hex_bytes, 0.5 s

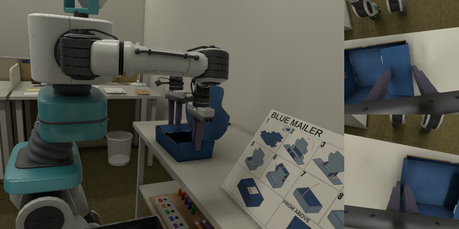R 126 388 964, 0 100 -1, -42 1 91, 8. L 39 368 1153, 3 100 -7, -42 8 90, 61. Base. Camera 447, 2 27 96, 100 -8 0

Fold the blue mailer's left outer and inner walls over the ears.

800800800800800800F587FE8449CC73A804813977800800800
